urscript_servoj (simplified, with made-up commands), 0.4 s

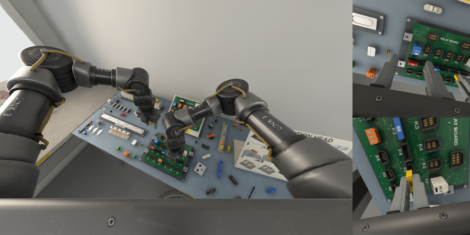R joints 80 -5 -114 103 -69 -15 132, 363 5 87, 0 0 -100, 91 -42 0, 8. L joints 95 18 -112 101 -69 1 150, 501 139 193, 1 0 -100, -39 -92 0, 45. Torso joints 902. Base. Head 0 52. Camera 125 -1 741, 62 0 -79, 0 -100 0
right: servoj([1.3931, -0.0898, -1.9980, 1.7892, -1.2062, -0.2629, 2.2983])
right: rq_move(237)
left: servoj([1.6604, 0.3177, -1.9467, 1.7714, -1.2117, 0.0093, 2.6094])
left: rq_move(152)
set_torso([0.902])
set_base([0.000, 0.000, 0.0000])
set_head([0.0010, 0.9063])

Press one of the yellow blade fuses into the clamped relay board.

right: servoj([1.3734, -0.0868, -2.0090, 1.7638, -1.1915, -0.2664, 2.2617])
right: rq_move(255)
left: servoj([1.6600, 0.3159, -1.9465, 1.7720, -1.2126, 0.0081, 2.6078])
set_base([0.000, 0.000, -0.0001])
